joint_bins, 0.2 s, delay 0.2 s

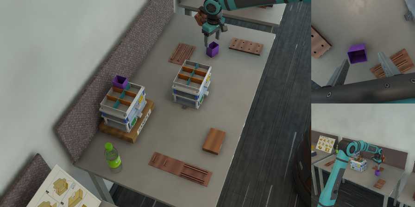R joints -15 25 89 0 65 19, 847 215 746, 0 0 -100, 6 100 0, 69. Camera 94 1246 1860, 48 -39 -78, -70 -71 -8

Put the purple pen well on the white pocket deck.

128 128 128 128 127 128 159
